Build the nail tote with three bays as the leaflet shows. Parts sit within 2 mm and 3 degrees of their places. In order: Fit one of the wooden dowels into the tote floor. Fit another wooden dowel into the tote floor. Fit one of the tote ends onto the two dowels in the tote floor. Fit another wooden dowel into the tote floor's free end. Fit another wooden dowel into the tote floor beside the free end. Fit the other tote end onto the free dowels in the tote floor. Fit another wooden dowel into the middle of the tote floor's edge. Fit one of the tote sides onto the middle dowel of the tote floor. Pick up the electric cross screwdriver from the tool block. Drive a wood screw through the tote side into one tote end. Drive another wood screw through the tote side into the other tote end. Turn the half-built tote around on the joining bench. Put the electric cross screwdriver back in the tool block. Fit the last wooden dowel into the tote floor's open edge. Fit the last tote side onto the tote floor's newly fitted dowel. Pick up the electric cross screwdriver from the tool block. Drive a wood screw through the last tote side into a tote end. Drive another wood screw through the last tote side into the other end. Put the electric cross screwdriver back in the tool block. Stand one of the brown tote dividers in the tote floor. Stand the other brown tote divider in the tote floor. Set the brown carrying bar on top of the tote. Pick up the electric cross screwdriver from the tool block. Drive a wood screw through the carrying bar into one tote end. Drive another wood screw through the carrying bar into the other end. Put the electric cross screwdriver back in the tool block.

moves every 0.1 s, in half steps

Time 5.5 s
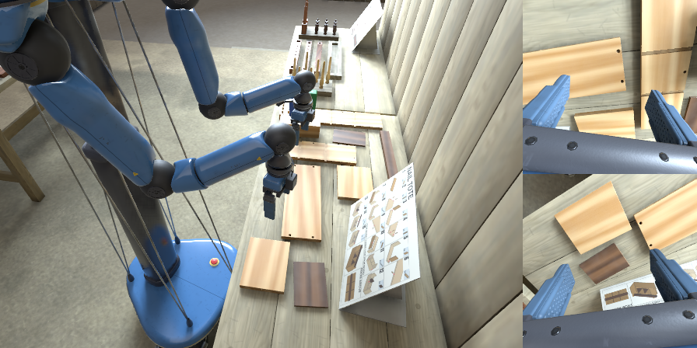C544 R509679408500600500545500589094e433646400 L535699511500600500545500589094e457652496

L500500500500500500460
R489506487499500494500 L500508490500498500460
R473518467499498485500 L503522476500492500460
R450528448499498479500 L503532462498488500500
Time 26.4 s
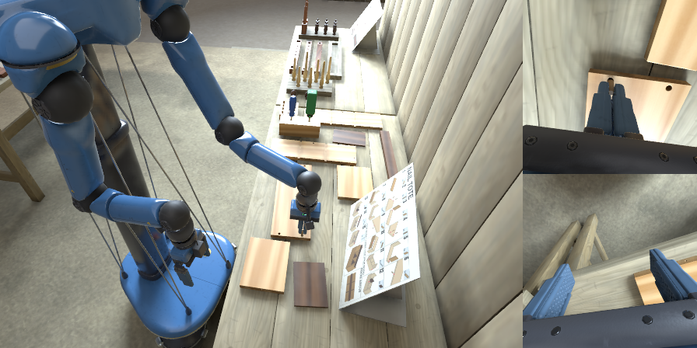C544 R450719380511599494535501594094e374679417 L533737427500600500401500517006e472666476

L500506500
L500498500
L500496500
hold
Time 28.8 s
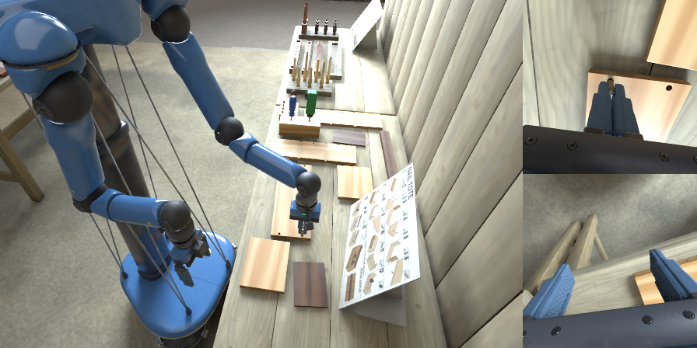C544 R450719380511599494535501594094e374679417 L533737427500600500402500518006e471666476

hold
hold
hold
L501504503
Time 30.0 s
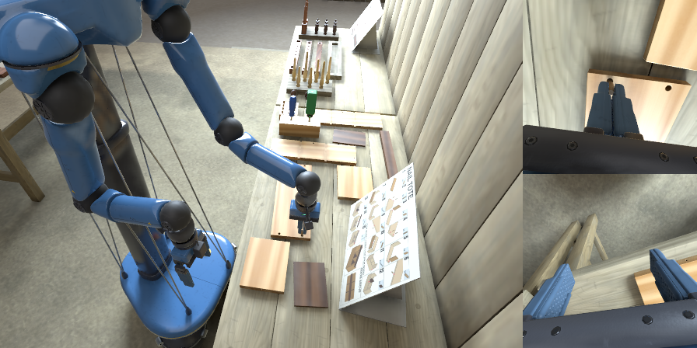C544 R451719380511599495535501594094e374679417 L532737427501600500402501518006e471667477

L497510501
L497512501
hold
hold
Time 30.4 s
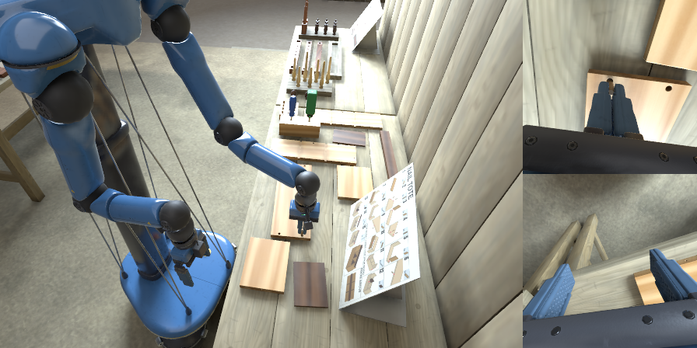C544 R450719380511599494535501594094e374679417 L532737427501600499402501518006e471667477

L499504502
L499496502
L497494501
hold
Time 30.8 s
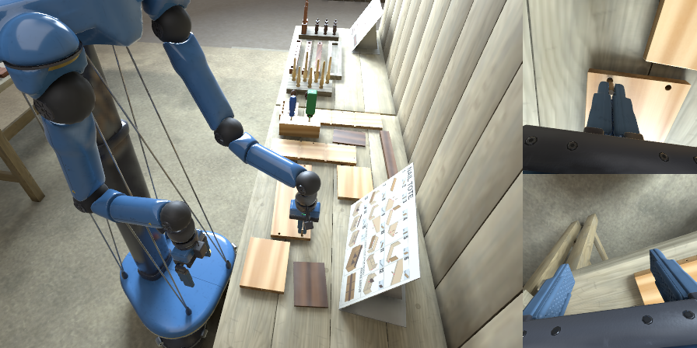C544 R451719380511599495535501594094e374679417 L532737427500600500402500518006e470667477

hold
hold
L504504499499498502500
L508508501
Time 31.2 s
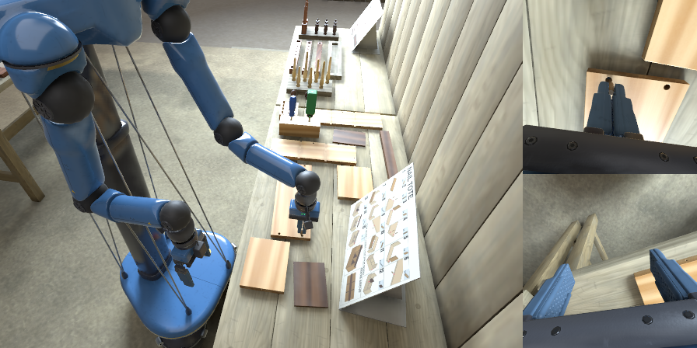C544 R450719380511599494535501594094e374679417 L532737427500600500402500517006e471667477

L506510500
L504512501
hold
hold
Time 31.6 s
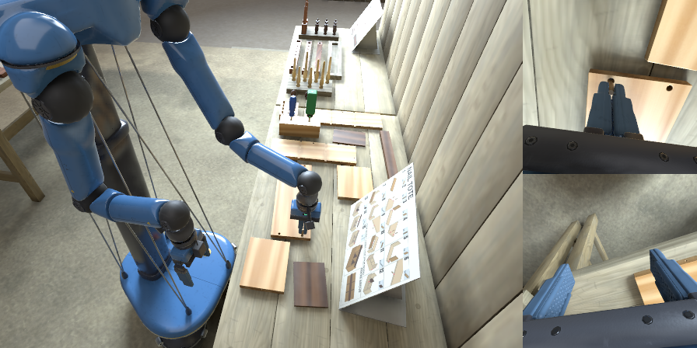C544 R450719380511599494535501594094e374679417 L533737427500600499401500517006e472666476

L502512501502500501500
hold
hold
L502504501
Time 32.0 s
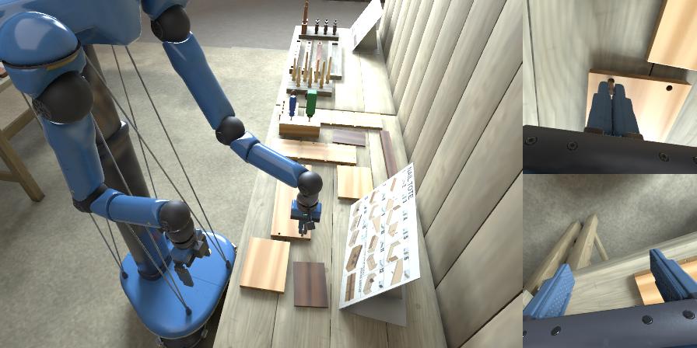C544 R450719380511599494535501594094e374679417 L533737427499600500401499517006e472666476

L502496501
hold
L500496500
hold
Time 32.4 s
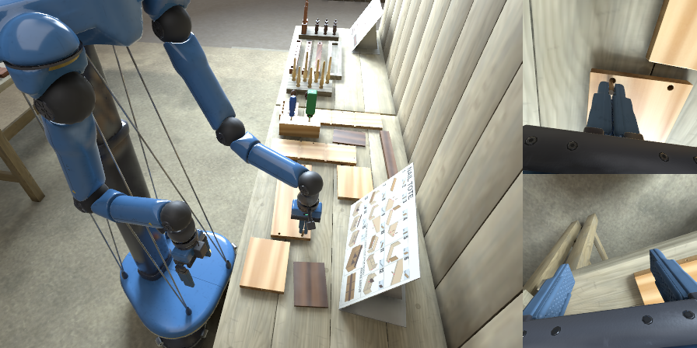C544 R451719380511599495535501594094e374679417 L533737427499600500401499517006e472666476

hold
L499502504501502498500
L498508506
L499510504
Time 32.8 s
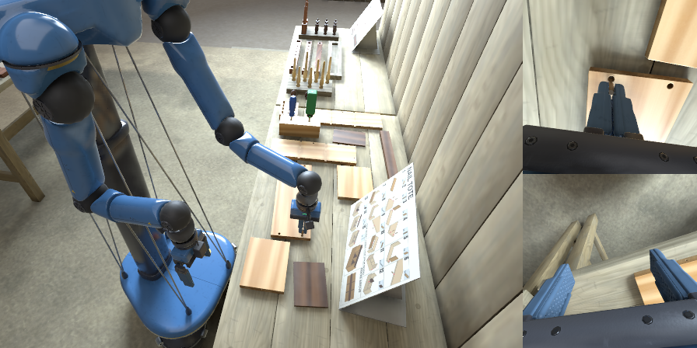C544 R451719380511599495535501594094e374679417 L533737428500600500402500518006e471667477

L499512502
hold
L499514502500500500500
hold
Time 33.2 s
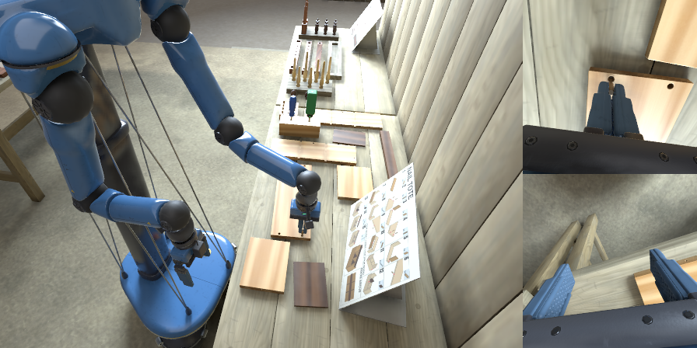C544 R450719380511599494535501594094e374679417 L533737428500600500402501518006e471666477

hold
L499504502
L499496502
hold
hold
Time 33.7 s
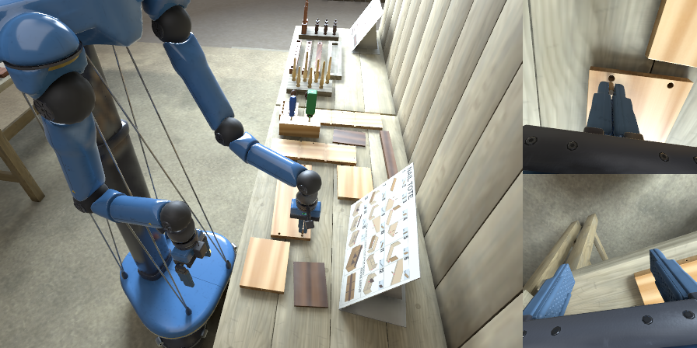C544 R451719380511599495535501594094e374679417 L533737428500600500402500518006e471667477

hold
hold
hold
L499502496
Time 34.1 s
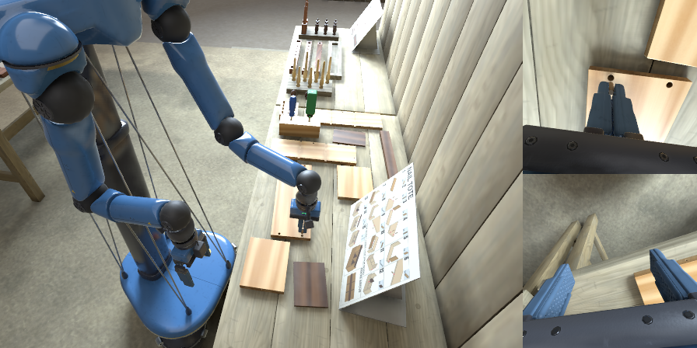C544 R450719380511599494535501594094e374679417 L533737428500600500402500518006e471667477

L500506489
L499510491
L499510497
hold
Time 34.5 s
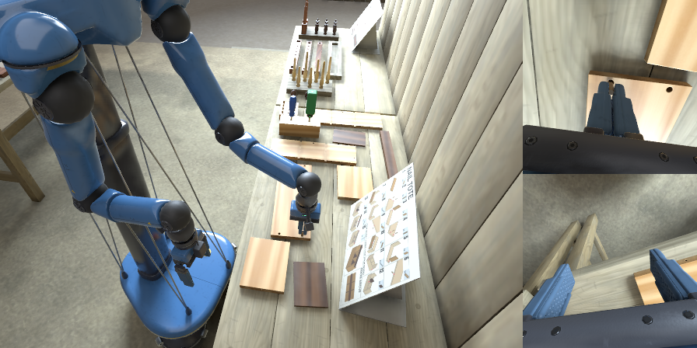C544 R450719380511599494535501594094e374679417 L533737426501600500402501518006e472666476

hold
hold
L498502499
L498494499
